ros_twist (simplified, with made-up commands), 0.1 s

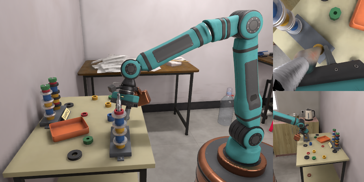R 741 231 60, 20 36 -91, 87 -50 -1, 33. Camera 669 1002 489, 1 -94 -35, -100 0 -1

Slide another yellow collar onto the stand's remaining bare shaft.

twist: {linear: {x: 0.002, y: 0.009, z: -0.009}, angular: {x: 0.00, y: 0.00, z: 0.00}}
gripper: {position: 0.023}
